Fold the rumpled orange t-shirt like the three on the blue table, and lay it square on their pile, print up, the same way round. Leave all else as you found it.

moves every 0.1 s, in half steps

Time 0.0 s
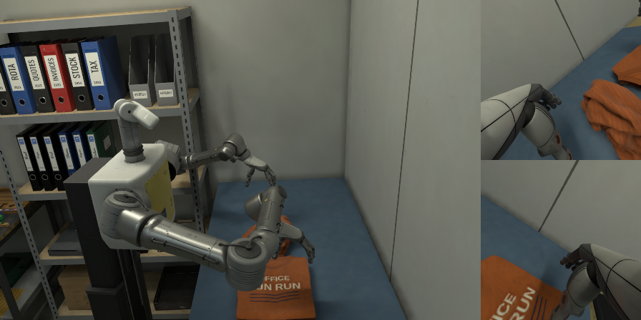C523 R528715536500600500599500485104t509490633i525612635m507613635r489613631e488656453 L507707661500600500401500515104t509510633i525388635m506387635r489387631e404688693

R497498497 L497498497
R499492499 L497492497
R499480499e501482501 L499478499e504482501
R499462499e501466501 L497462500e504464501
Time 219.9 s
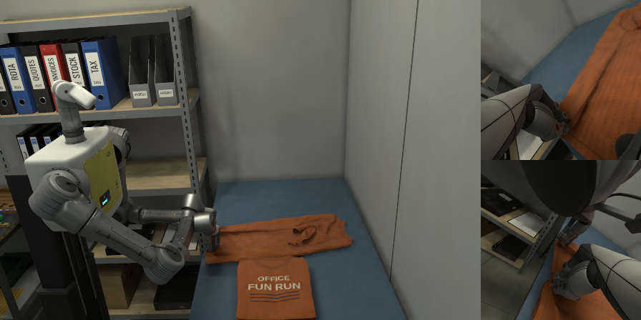C523 R448758615500600500515500599000t517543635i526554636m509554636r489552632e422692507 L446758651500600500457500410000t517457635i526446636m508445635r489449632e347716639

Rt506544476 Lt506458477
Rt506544476 Lt506458477
Rt506544476 Lt506459477
Rt506544476 Lt506459477
R499504499t506544476 L499502499t506458477
R497508500t506544476 L498508496t506458478
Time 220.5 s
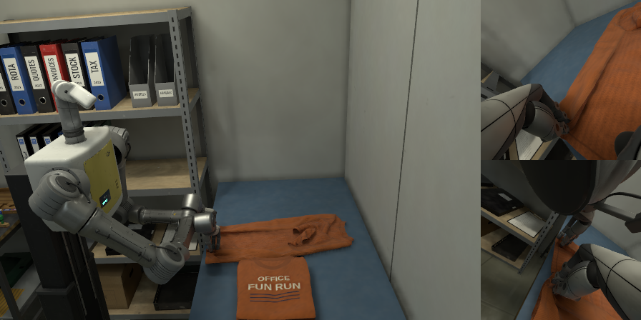C523 R448759615500600500515500599000t517543635i526554636m509554636r489552632e422692507 L446758650500600499457500410000t517457635i526446636m508445635r489449632e347716639

R497512500t506544476 L498512496t506459478e502498504
R499512501t506544476 L498512496t506459477
R500508500t506544476 L497508497t506459477
Rt506544476 Lt506459477
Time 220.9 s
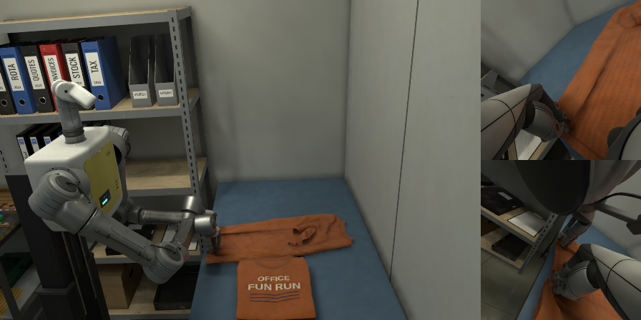C523 R448761616500600500515500599000t517543635i526554636m509554636r489552632e421693508 L446761650500600500457500410000t517457635i526446636m508445635r489449632e347715640

Rt506544476 Lt506459477
Rt506544476 Lt506459477
Rt506544476 Lt506459478m498512494
Rt504534483i495485492m497492495r500504500 Lt504468484i495516492m498506496r500495501
Rt500508495i499504499m499507499r500516501 Lt500494496i499496499m499491500r500489500
Rt497483499i499519501m499516500r500528502 Lt497517499i500480500m499480500r500477501
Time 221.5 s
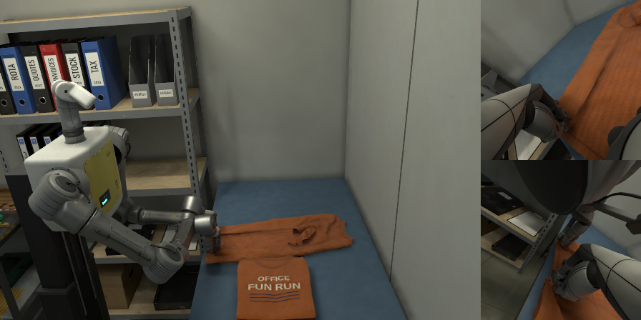C523 R448761615500600500515500599000t518544634i527558636m508559635r489562632e421693508 L446761650500600499457500410000t518455633i526442636m507440634r489441632e347715640

Rt496477500i498525501m499521501r500520500 Lt496523500i499479500m500483500r500476501
Rt496476500i499521499m498518500r500508498 Lt496523501i499479499m499484500r500486499
Rt498490500i499509499m499510500r500504498 L499498499t498509500i499491499m500492500r500494499
Rt500498500i500501499m500503500 Li499497500r500498499
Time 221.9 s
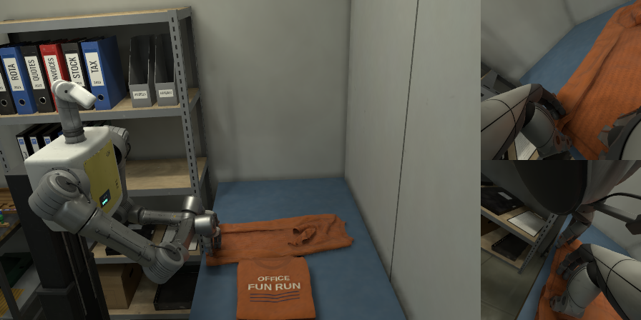C523 R448761615500600500515500599043t514521634i525581635m506579635r489577631e421693508 L446761650500600499457500410041t514478634i525421635m506421635r489422632e347715640

hold
Rt500501500i500499500
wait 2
R498476496500506500500 L500476500501506499500
R498456490500514500500 L501456501501512499500
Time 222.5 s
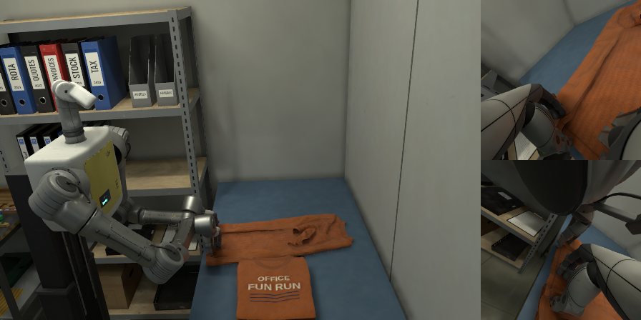C523 R448760615500600500516500599041t514522634i525579635m506579635r489580631e421693508 L446760650500600500456500410041t514478634i525421635m507420635r489420631e347715640

R499460486500524500500 L503458506500516500500
R499480483500532500500 L503478508500520500500
R499492483500536500500 L503492511500520500500
R499496483501536499500 L502496513500520500500
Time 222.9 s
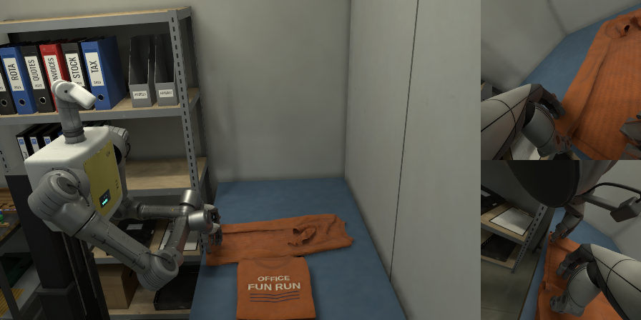C523 R448754612499600500536500593041t514522634i525579635m506579635r489580631e416698505 L447754652500600500444500417041t514478634i525421635m507420635r489420631e346713646

R499500483500534497500 L503498511500520500500e494484540
R498500485499534499500 L503498511500520500500
R498500485500534500500 L502498513500520500500
R498500485500534500500 L504498514500520500500
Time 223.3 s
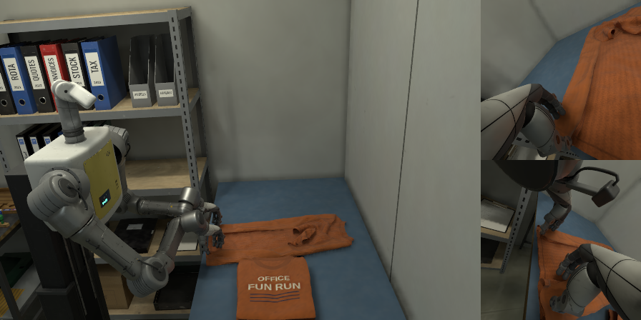C523 R449754609500600500558500581041t514522634i525579635m506579635r489580631e407704505 L448754655500600500433500426041t514478634i525421635m507420635r489420631e344710654

R498500482499534499500e466520507 L502498515501520499500
R496500483499534499500e482512505 L501500514501520499500
R496502486500528500500e493504502 L501500511499516499500
R498500490500520500500e500500503 L500498508499512499500
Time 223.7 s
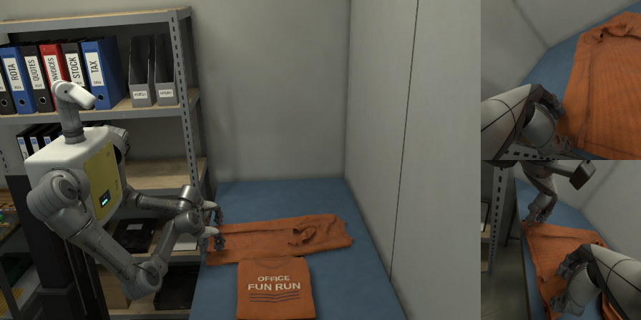C523 R448755606500600500575500566041t514522634i525579635m506579635r489580631e402707505 L448755658500600500424500436041t514478634i525421635m507420635r489420631e343707660

R500498494499512499500e501498501 L500498503
hold
L497498497500500500500
hold
R497500497 L499500499
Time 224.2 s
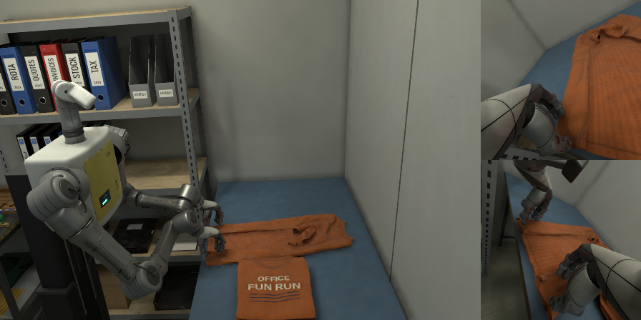C523 R449755606500600500579500562041t514522634i525579635m506579635r489580631e402707506 L449755658500600500422500438041t514478634i525421635m507420635r489420631e342706662

R494508489 L497508503
R491518481 L495516506
R491524481 L493522505
R494526486 L496524502
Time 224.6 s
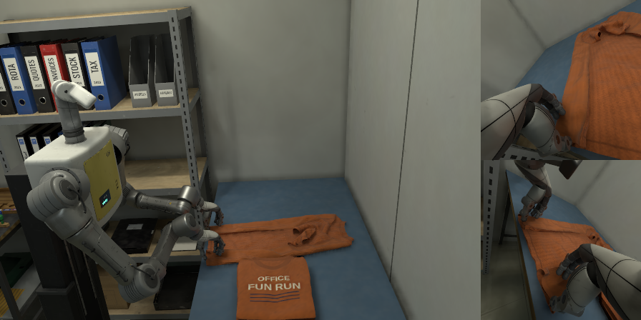C523 R447758603500600499579500562041t514522634i525579635m506579635r489580631e400708503 L448758659500600500422500438041t514478634i525421635m507420635r489420631e341706661

R495528493 L497528500
R498528496 L497528500
R499516499 L497518500
hold
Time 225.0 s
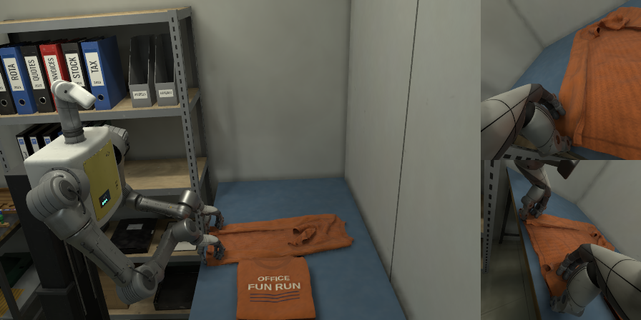C523 R447762602501600500578500562040t514522634i525579635m506578635r489580631e399709503 L448762660501600500422500438041t514478634i525421635m507421635r489420631e341706660

hold
R499506499 Lm499500501
Rt500502500i500499500m500499500r500498500 Lt500498501i500501501m500501501r500502500
Rt501504500i500496500m500496500r500495500 Lt501495500i500504500m500504500r500505500
Rt501504500 Lt501495500i500505500m500505500r500505500
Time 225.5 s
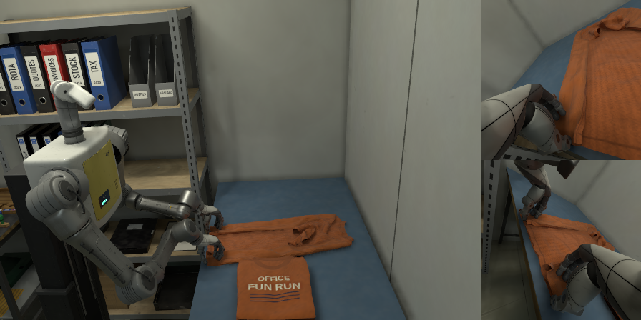C523 R447762603501600500579499562036t514524634i525577635m506576634r489577631e399709503 L448762660501600500422501438036t514476634i525423635m507423635r489424631e341706660

Rt501504500i500496500r500495500 Lt501495500i500506500m500505500r500505500
Rt501504500i500496500m500497501r500495500 Lt501496500m500505500r500505500
Ri500496500m500497501r500495500 Lt501496500i500505500m500505500r500505500
Rt501504500i500496500m500496501r500495500 Lt501496500i500506500m500505500r500505500
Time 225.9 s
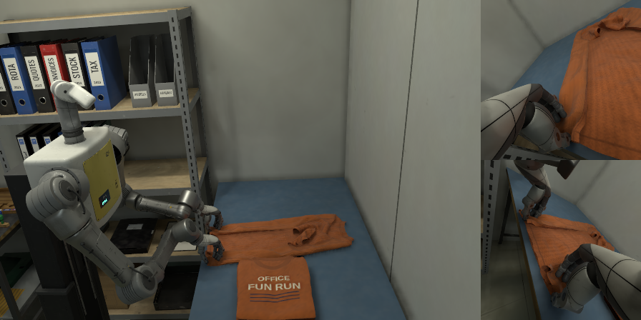C523 R447762603501600500578499562028t515528634i525573635m506572635r489571631e399709503 L448762660501600500422501438027t515472634i525428636m507429635r489430631e341706660

Ri500496500m500496500r500495500 Lt501496500i500506500m500505500r500505500
Rt501504500i500496500m500496500r500495500 Lt501495500i500506500m500505500r500505500
Rt501504500i500496500m500496500r500495500 Lt501495500i500506500m500505500r500505500
Ri500496500r500495500 Lt501495500i500507500m500505500r500505500
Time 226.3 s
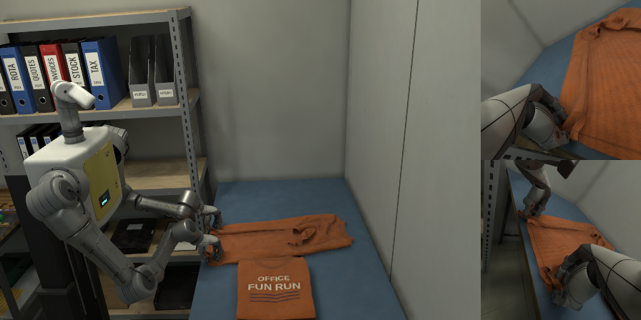C523 R447762603501600500578499562019t516533634i525569635m506568635r489564631e399709503 L448762660501600500422501438017t515468635i525434636m507435635r489436632e341706660

Rt501504500i500496500m500496500r500495500 Lt501494500i500507499m500505500r500505500
Rt501504500i500495500m500496501r500495500 Lt501494500i500508499m500505500r500506500
Rt501504500i500495500r500495500 Lt501494500i499507499m500505500r500506500
Rt501504500i500495500m500496500r500495500 Lt501493500i499506500m500505500r500506500
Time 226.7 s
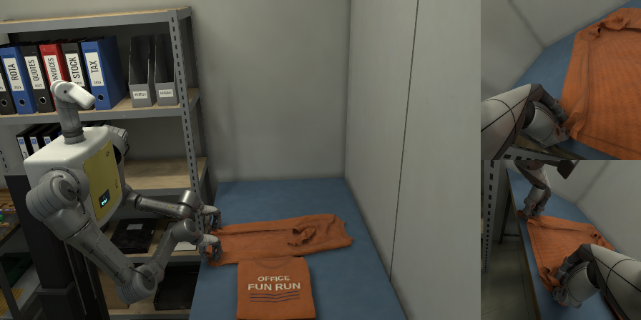C523 R447762603501600500578499562011t516537634i525564636m506564635r489558631e399709503 L448762660501600500422501438007t516465635i525441636m507441635r489444632e341706660

Rt501504500i500495500m500495500r500495500 Lt501496499i499507499m500505500r500506500
Rt501504500i500494500r500494500 Lt501497499i500504499m500506500
Rt501505500i500494499m500496500 Li500501499m500506500
Rt501505500i499493499m500495500 Lt502479494i498510496m499504497
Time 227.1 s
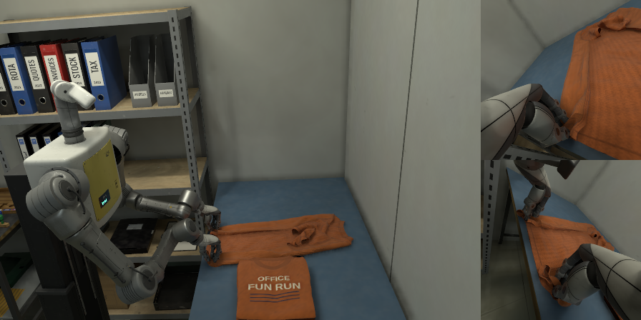C523 R447762603501600500578499562004t517539635i526560636m506559635r489553632e399709503 L448762660501600500422501438004t516464635i525443636m507446636r489449632e341706660

Rt501506499i499498499 Lt504465485i496518492m499507494
Rt500502499m500498500 Lt506456478i494523489m499510493
Rt502519494i498489496m500495498 Lt506458478
Rt504533485i496481492m499491495 Lt506458478i495523488
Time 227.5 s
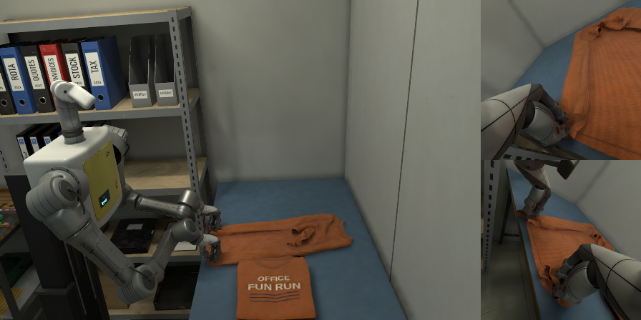C523 R447762603501600500578499562002t517540635i525559636m507558635r489552632e399709503 L448762660501600500422500438001t517461635i525445636m508443636r489448632e341706660

Rt506543477i495475488m499488493 Lt506458478i494523488m497513493
Rt506542477 Lt506458478
Rt506541478 Lt506458478m498514493
Rt506541478m500488494 Lt506458478
Rt506541478 Lt506458478
Rt506541478 Lt506458478
Rt506541478 L497504497t506458478
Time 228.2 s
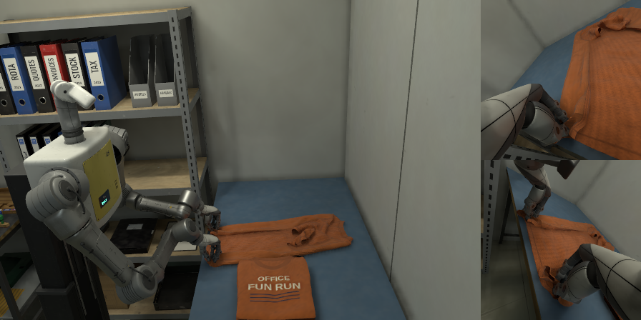C523 R447762603501600500579499562000t517542635i524558636m507558635r489553632e399709503 L448762660501600500422500438001t517461635i526445636m505443636r489448632e341706660

R498496496t506541478e503488497 L497494497t506458478e502486504
R498480496t506541478e503472497 L497478497t506458478e502470504
R497460497t506541478e501458499 L497458500t506458478e502458504
R496446499t506541478e501454499 L497444500t506458478e500454503
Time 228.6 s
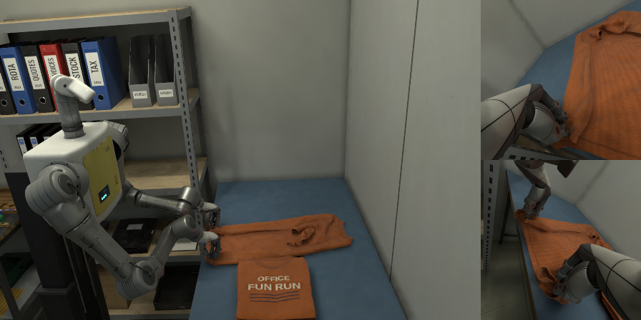C523 R447757602500600500579500562000t517542635i524558636m507558635r489553632e399704503 L448757660500600500422500438001t517461635i526445636m505443636r489448632e341702660

R497444497t506541478e501454499 L497444497t506458478e501454501
R499450499t506541478e500454500 L497450497t506458478e503456500
R499456499t506541478e500456500 L499456499t506458478e503456500
R499464499t506541478e499456501 L499464499t506458478e503458500
